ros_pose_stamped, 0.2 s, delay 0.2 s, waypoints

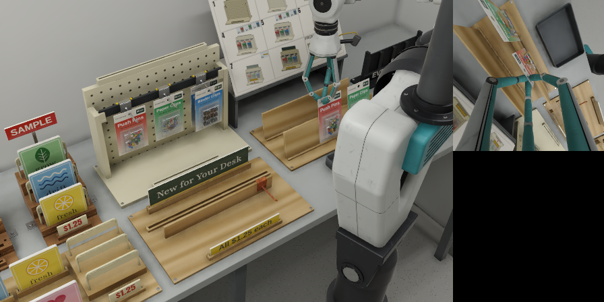R 394 -472 132, -11 3 -99, -24 97 6, 0, tips 0 -6 199, 7 4 200, -5 2 199. Base. Camera -210 652 1048, 48 -57 -66, -76 -65 0
pose: {position: {x: 0.3940, y: -0.4720, z: 0.1316}, orientation: {x: 0.121, y: -0.991, z: -0.022, w: 0.051}}
gripper: {position: 0.0000}
thumb: {thumb_x: 0.0000, thumb_y: -0.0061, thumb_z: 0.1988}
index: {index_x: 0.0065, index_y: 0.0039, index_z: 0.1998}
middle: {middle_x: -0.0047, middle_y: 0.0019, middle_z: 0.1991}
base: {forward: 0.0000, left: 0.0000, turn_left: 0.000}

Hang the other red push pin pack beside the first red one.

pose: {position: {x: 0.3961, y: -0.4730, z: 0.1391}, orientation: {x: 0.121, y: -0.991, z: -0.019, w: 0.051}}
thumb: {thumb_x: 0.0000, thumb_y: 0.0015, thumb_z: 0.1961}
index: {index_x: -0.0058, index_y: -0.0035, index_z: 0.1950}
middle: {middle_x: 0.0054, middle_y: -0.0031, middle_z: 0.1945}
base: {forward: 0.0001, left: 0.0001, turn_left: 0.000}
